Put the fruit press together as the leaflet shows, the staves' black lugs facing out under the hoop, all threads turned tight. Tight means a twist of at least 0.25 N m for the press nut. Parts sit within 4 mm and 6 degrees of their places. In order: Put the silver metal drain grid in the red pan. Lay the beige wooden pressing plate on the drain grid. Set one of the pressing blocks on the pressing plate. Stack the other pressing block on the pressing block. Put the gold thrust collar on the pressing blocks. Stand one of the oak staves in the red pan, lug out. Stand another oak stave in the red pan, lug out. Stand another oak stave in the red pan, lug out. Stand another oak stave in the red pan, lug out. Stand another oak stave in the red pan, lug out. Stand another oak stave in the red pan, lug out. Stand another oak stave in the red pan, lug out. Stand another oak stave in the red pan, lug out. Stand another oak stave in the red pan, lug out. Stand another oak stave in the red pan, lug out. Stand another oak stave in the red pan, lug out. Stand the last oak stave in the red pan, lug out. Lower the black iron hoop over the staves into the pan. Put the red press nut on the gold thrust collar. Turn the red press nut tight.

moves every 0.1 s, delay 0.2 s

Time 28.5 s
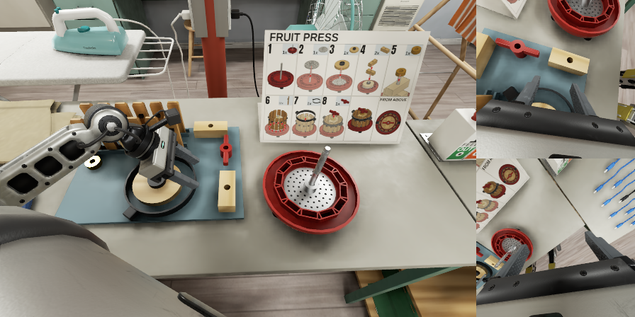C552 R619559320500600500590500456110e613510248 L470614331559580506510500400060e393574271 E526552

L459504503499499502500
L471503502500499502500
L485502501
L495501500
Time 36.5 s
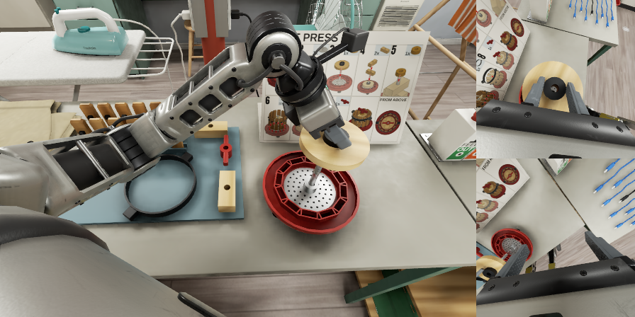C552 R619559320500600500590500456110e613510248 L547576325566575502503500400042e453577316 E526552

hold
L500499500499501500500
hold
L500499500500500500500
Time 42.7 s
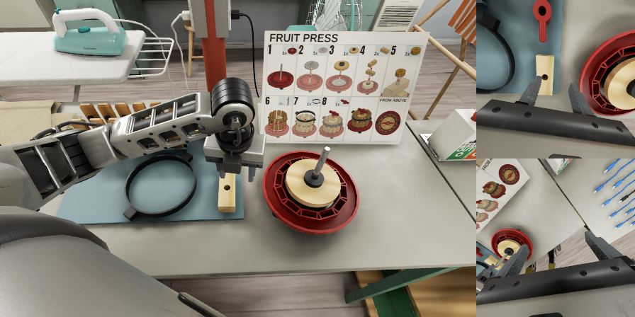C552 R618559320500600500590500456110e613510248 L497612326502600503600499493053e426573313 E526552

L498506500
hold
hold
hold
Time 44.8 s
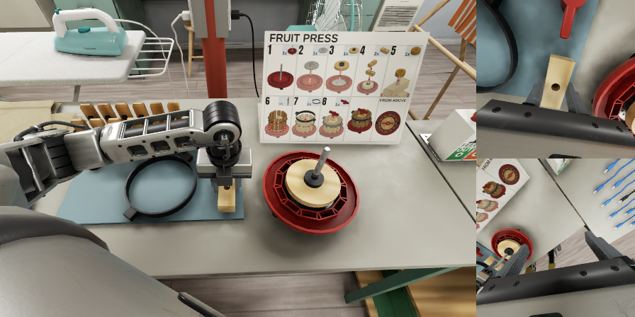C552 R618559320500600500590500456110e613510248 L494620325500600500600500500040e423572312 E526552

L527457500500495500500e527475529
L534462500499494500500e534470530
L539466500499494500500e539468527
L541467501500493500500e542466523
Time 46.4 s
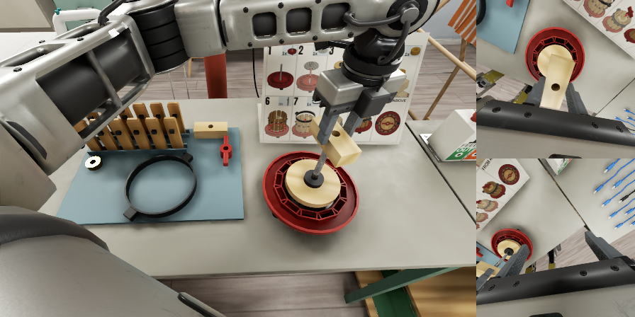C552 R619559320500600500590500456110e613510248 L545578325501600500596499528040e473534330 E526552

hold
hold
L498505500
L497511500
L498515501
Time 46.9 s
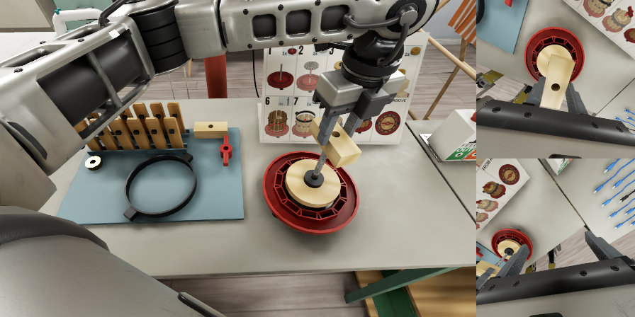C552 R618559320500600500590500456110e613510248 L544579325501600500596499528040e473535331 E526552

L499516500
L499520499501499500500
L499523498502499499500
L499525498502500498500
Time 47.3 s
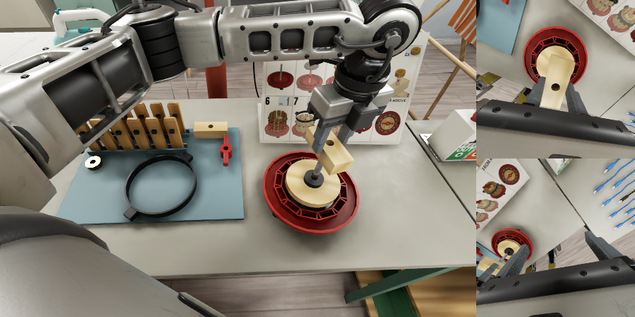C552 R618559320500600500590500456110e613510248 L544586325501600501596499529040e472538330 E526552

L499525498502500499500
L499525498
L499523498
L499518497
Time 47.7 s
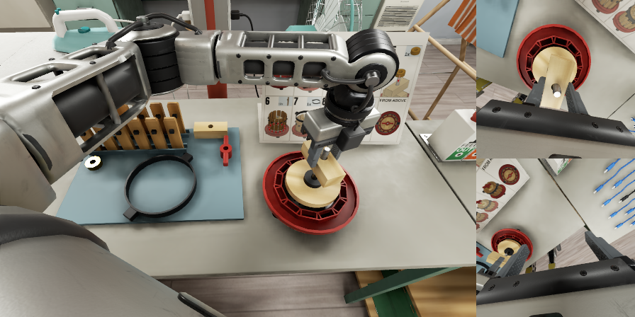C552 R618559320500600500590500456110e613510248 L544597325503600504596496529040e470543330 E526552

L499513497500501500500
L499507497
L498503497
hold
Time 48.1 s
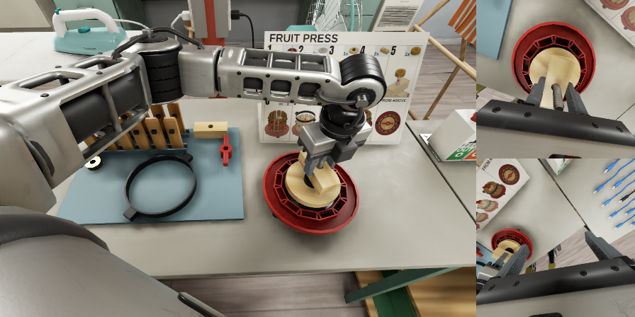C552 R618559320500600500590500456110e613510248 L544602325503600505596495529040e470546329 E526552

hold
L499504498498500501500
L500506499497500502500
L500507500497500502500
L500506501497500502512
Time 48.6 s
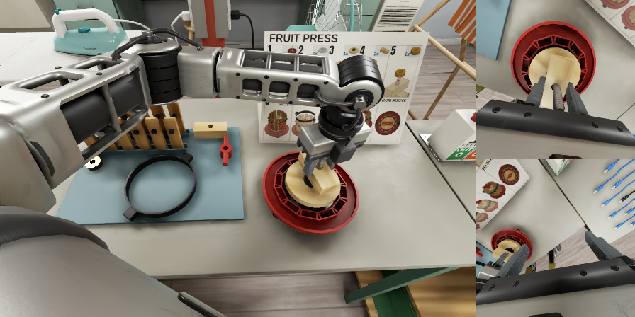C552 R618559320500600500590500456110e613510248 L544603325503600503596496529040e470547329 E526552

hold
hold
hold
L501497501
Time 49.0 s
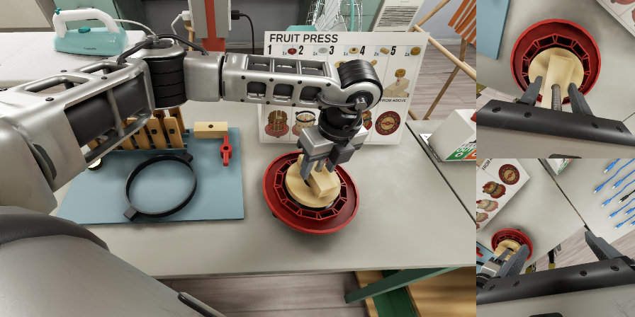C552 R618559320500600500590500456110e613510248 L544605325501600500596499529052e471547328 E526552

L501486501
L499473502500501500500
L493468510500508500500
L485474520500516500500
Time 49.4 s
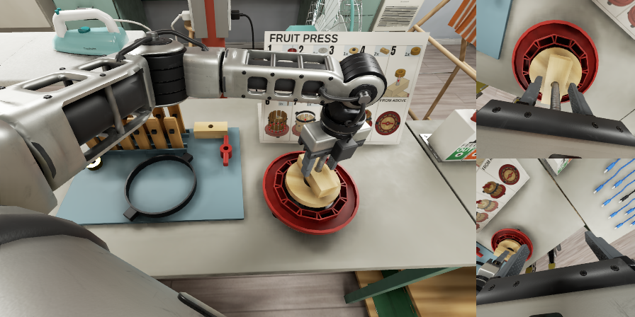C552 R618559320500600500590500456110e613510248 L544599325501600500596499528052e471545329 E526552

L476491533500525500500
L469509542500532500503
L465518545500535500500
L463519543500536500500
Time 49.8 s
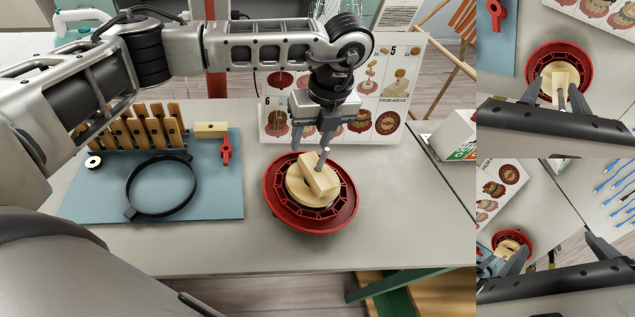C552 R618559320500600500590500456110e613510248 L534595338501600500600499494055e462541332 E526552

L461518541500537500500
L459519539500537500500
L457519536501537500500
L456519534501536500500
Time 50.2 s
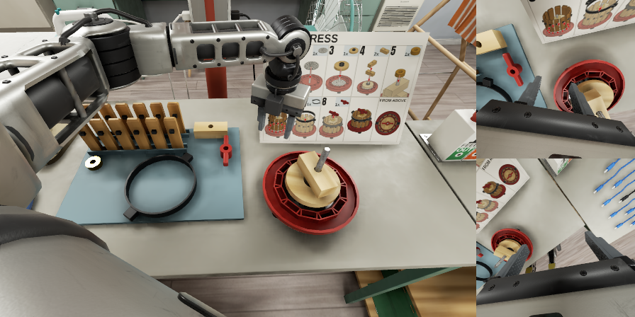C552 R618559320500600500590500456110e613510248 L518603356501600499583499444055e450542333 E526552

L454518532501536500500
L452518529501537500500
L451518526500536500500
L453517523500534500500
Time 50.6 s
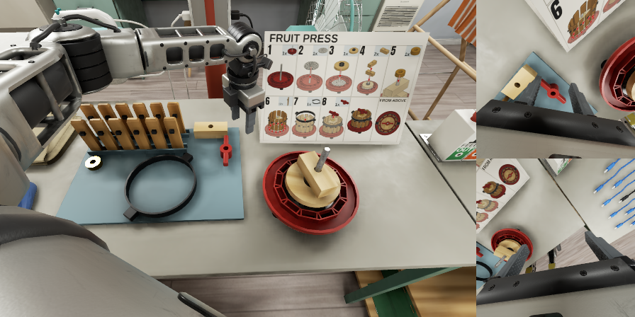C552 R618559320500600500590500456110e613510248 L498611370501600500543500410055e438544331 E526552

L462513518500527500500
L474509512501519500500
L487504506501510500500
hold
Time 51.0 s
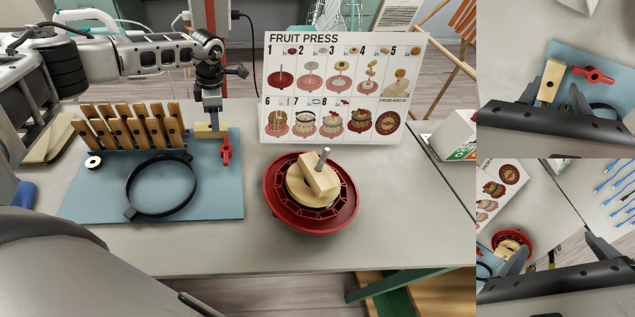C552 R619559320500600500590500456110e613510248 L482617378501600500505500400055e431545329 E526552

L500500501
hold
hold
hold
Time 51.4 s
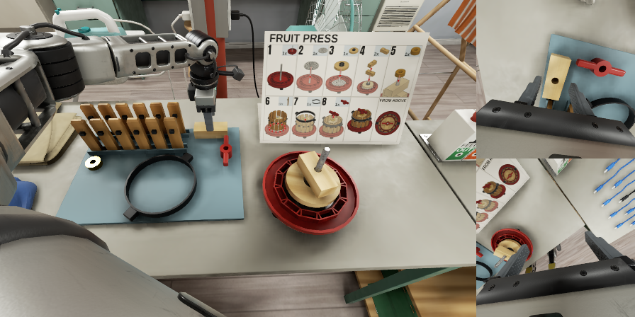C552 R618559320500600500590500456110e613510248 L481617379501600500502500400055e431545329 E526552

L499506500500501501500
L498513501
L498516501
L499514500
L501509500
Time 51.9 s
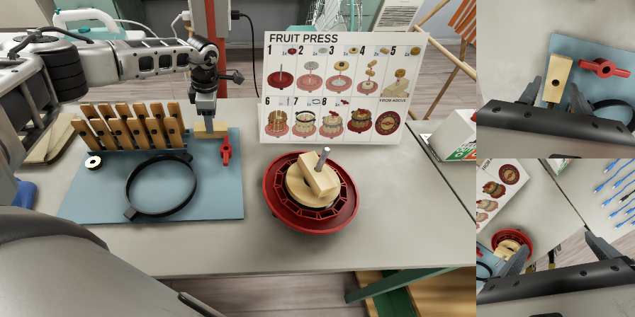C552 R618559320500600500590500456110e613510248 L480621379500600500501500400055e432547329 E526552

L500505500
L500502500
hold
L500500500500500500460
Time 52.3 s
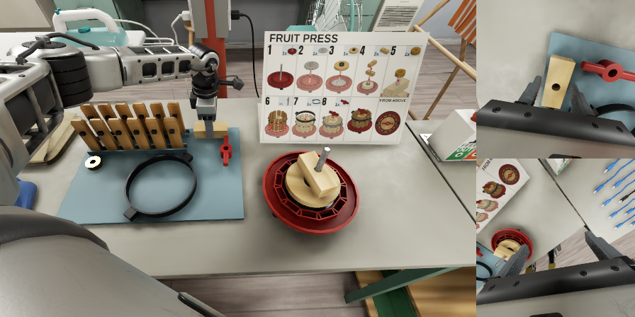C552 R618559320500600500590500456110e613510248 L480624379500600500501500400055e433548329 E526552

L500500500500500500460
L500500500500500500461
hold
L501498500
L503488498500499500500
L507476494
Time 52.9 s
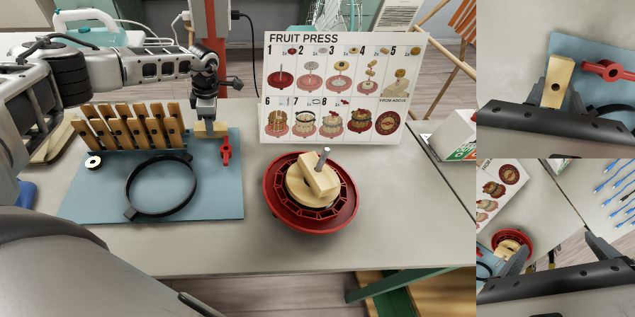C552 R618559320500600500590500456110e613510248 L480624379500600500501500400040e433548329 E526552

L518471485500498500500
L529471476500496500500
L535473471499495500500
L536473470499496500500
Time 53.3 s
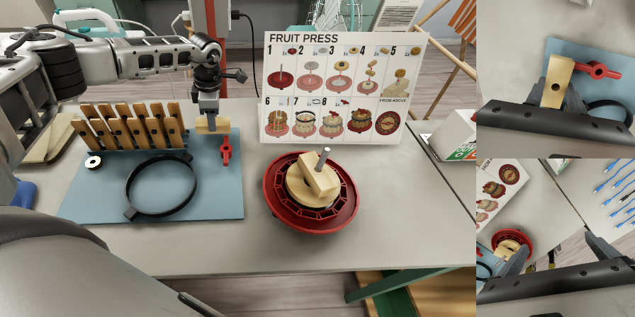C552 R619559320500600500590500456110e613510248 L486615374500600500503500400040e432544330 E526552

L536474470500496500500
L536473471500496500500e517488506
L536473471500495500500
L536474470499495500500
